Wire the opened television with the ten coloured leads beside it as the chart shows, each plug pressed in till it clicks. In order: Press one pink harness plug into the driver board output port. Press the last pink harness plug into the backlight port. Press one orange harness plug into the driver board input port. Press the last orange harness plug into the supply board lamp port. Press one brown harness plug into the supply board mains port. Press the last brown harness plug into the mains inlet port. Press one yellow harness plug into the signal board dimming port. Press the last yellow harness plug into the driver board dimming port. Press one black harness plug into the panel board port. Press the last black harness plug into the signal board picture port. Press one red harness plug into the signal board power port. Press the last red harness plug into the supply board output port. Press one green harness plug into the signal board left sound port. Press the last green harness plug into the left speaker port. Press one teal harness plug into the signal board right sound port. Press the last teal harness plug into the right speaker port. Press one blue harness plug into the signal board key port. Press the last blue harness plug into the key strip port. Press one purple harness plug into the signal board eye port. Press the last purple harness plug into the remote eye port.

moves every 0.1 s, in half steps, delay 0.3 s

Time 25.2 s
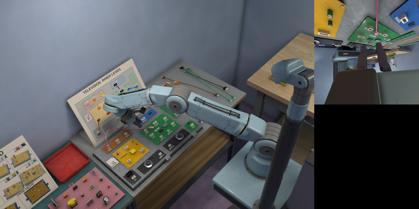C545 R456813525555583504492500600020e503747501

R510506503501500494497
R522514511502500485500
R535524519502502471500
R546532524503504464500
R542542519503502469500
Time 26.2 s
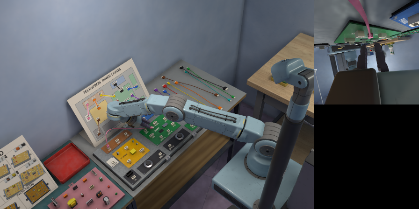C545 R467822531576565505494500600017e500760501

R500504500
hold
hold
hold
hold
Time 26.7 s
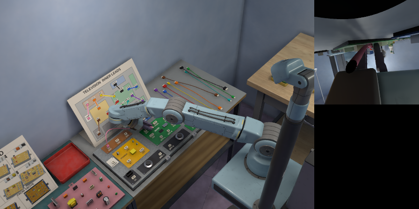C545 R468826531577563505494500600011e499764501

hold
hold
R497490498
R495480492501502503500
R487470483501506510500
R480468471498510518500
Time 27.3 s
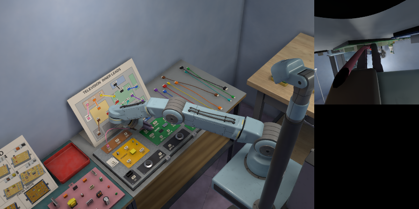C545 R468826531577563505494500600010e499764501

R470474461499516532500
R464482452502522543500e528418519
R458484446503526549500e534416521
R455486447505526550500e536418515
R455484447508528549500
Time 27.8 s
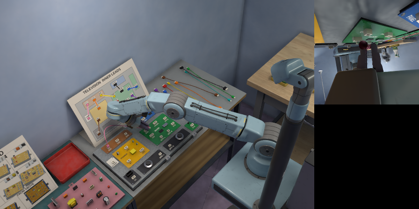C545 R464820525568574499501500600010e501753502

R455484447509528550500
R454488449512526549500
R452488448515526549500
R453492446519526546500
R452494445521528546500
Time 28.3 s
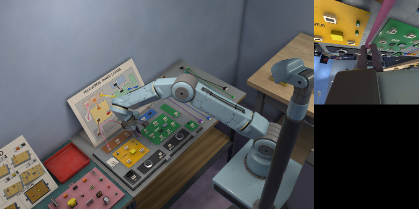C545 R452816511527596493525500597010e511731504

R449498441521526546500
R451502442523526542500
R456504450524524538500
R459504452524522533500
R462504455523520531500
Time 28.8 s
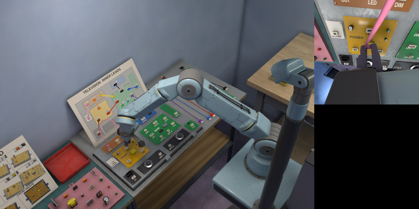C545 R439814496484598509548500588010e514718491

R461508460524520529500
R461512467525518525500
R466518479519512519500e485550409
R475520494512506512500e485542451
R484518507
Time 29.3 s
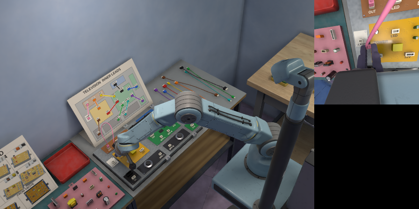C545 R428816484459585534565501576010e510719458

R492514505
R497508505503502499500
hold
R500500500500500500500
hold
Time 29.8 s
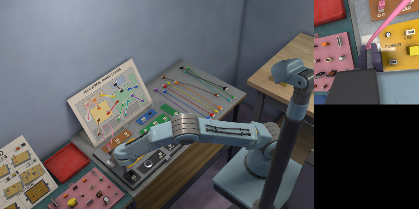C545 R422820481454577544569501572010e507728445

hold
R498502499503500499500
R500504500
R501506498501500498500
R501506498
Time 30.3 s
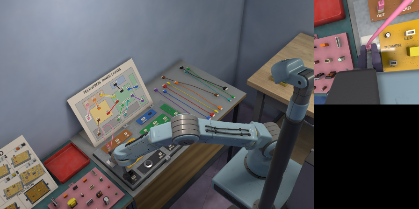C545 R422820482454577545570500572010e507729445

R498508499
R498512499
R500514500
R502514501
hold
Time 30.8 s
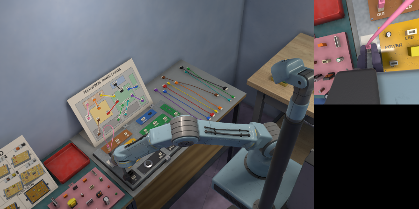C545 R422822482455577545570499572010e506730444

R500512500
hold
hold
R500514500
R500520500
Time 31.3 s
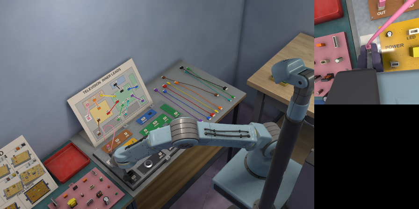C545 R422823482454576546570499572010e506731443

R500522500
R500522500
hold
hold
R500510500
R500506500
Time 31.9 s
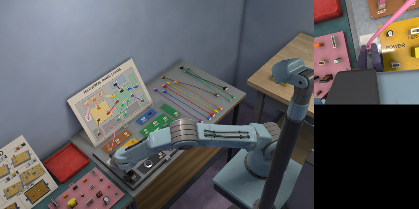C545 R422824482454576546570499572010e505732442

R500504500
hold
hold
R500500500500500500500
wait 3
R500500500500500500510
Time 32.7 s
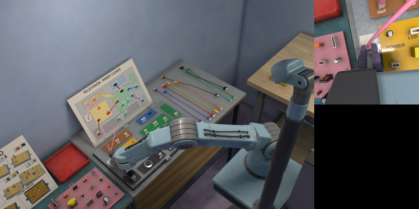C545 R422824482455576546570499572010e505732443

hold
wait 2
R501500498
R503496495
R510486487498500496500
R520466479493500493500
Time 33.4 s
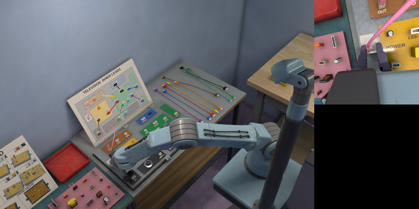C545 R422824481454576546570499572020e505732443

R533450476488500488504
R549444481483500482500
R563452501479500478500
R576470530477500477500
R587488553477500477500
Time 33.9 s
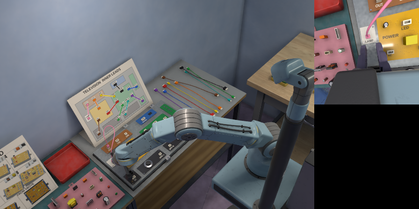C545 R428816477460582541570499572023e509724446

R594500569477500477500
R595504574477500477500
R598504578475500475500
R596504577475500475500
R596506577475500475500
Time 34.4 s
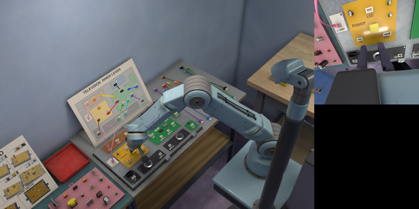C545 R450811488479595522570499572024e519707470

R598506578476500474500
R599508579476500474500
R597510575477500477500
R597512575477500477500
R597516576477500477500
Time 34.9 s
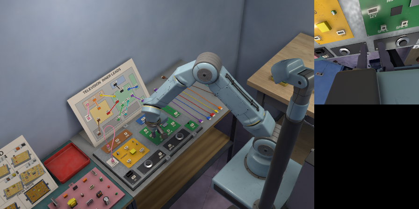C545 R476812509501600500570499572024e531703497

R596520577477500477500e535526577
R596520577479500478500
R595520574479500478500
R595522574477500477500
R592522575479500478500
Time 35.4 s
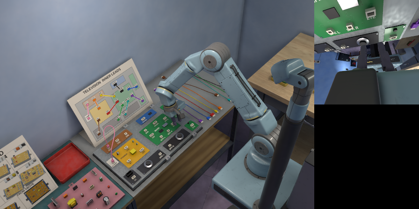C545 R502816529522595479570500572024e541706518

R595520574479500478500
R595518574479500478500
R592520572479500478500
R590520571480500479500
R583518567482500480500
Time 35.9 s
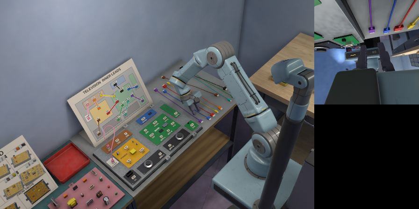C545 R529821550541582460570500571024e548716535

R570514554484500483500
R552510541487500487500
R534506528492500490500
R518504516
R507502504498498499500
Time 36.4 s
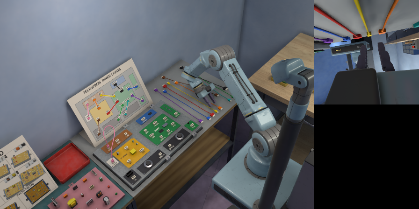C545 R550826567554565446571500571024e553731548

hold
R500500500
hold
R503502499
R508506495e508498502
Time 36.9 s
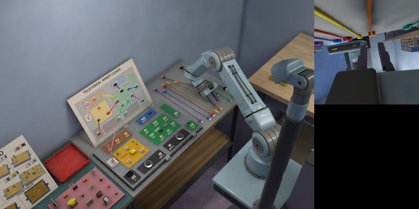C545 R554826570556561445570500571024e553735550

R513512489e511500505
R520520486e510502506
R521526485501498498500e507506507
R515524491e503510507
R507520497
R502514501
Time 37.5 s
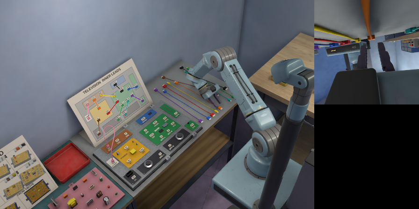C545 R558830568556561445570500571024e555735551

R500508500
hold
R500502500500500500476
hold
hold
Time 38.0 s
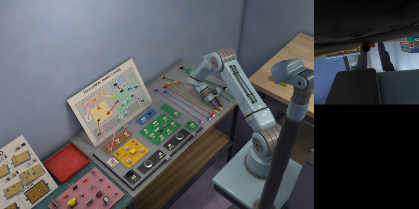C545 R559833567557561445569500572024e556737552

hold
hold
hold
hold
hold
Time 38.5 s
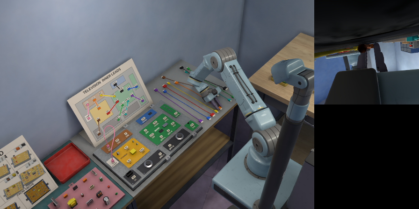C545 R559833567557561445569500572015e556737552

R497488501
R496470502
R489442510504500505500
R484418518510500511500
R477404526516500517500
R472400530520500521500
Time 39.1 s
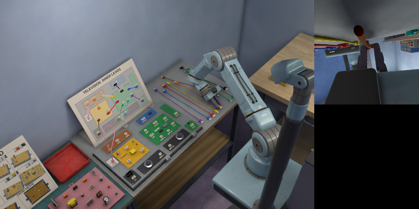C545 R558829567557562446569500572015e556735551

R469402532521500522500
R470404533521500522500
R470418533521500522500
R470432533521500522500
R471444529523502523500
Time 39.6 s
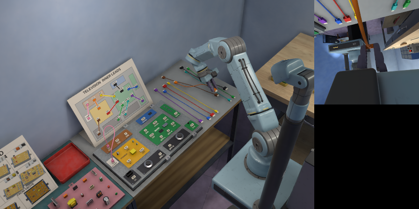C545 R551803575544579458569500572015e561716541

R477456523523502523500
R485460517522500525500
R492464509521500522500
R498468503523500523500
R500472500523502523500
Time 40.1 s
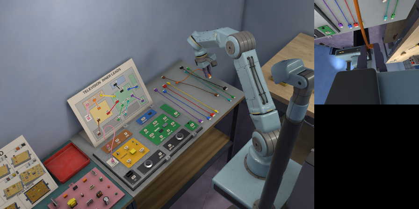C545 R544787583525594476570500572015e568704533

R498474496520506521500
R491472492517512518500
R479466480513524513500
R467458470507536507500
R451450458503546502500
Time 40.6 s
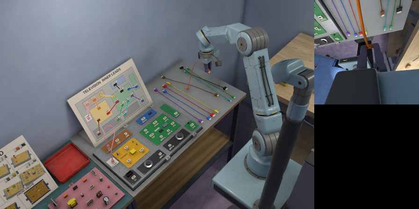C545 R543779583505600495572500570015e576693522

R440448449500550500500
R429448443498552499500e479486461
R421450438498552499500e477488465
R412460430497552501500
R404470423499552502500
